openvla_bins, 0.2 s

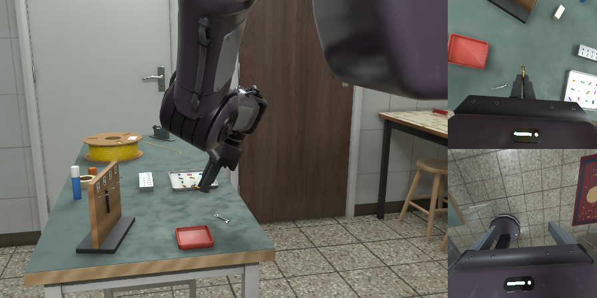R 522 -195 952, 1 97 24, 99 -3 12, 110. L -45 85 1021, -42 87 24, -30 -39 87, 4. Camera 397, -1 -97 -24

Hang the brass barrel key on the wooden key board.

128 128 128 128 128 128 255 112 123 117 124 132 157 0
